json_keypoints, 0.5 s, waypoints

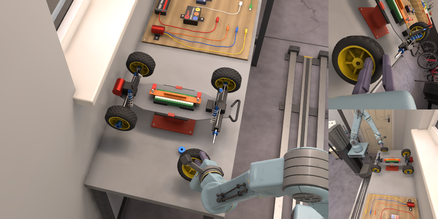R 512 -132 157, 38 -81 -44, -33 -57 76, 21. Base. Camera 473 459 1301, 14 -54 -83, -97 -23 -2
{"arm": {"points": [466.4, -34.5, 210.5, 518.3, -120.5, 141.8, 505.0, -143.5, 172.5]}, "base": [0.0, 0.0, 0.000]}

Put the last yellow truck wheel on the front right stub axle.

{"arm": {"points": [443.4, -35.4, 184.8, 489.7, -144.9, 162.3, 488.2, -147.4, 193.2]}}
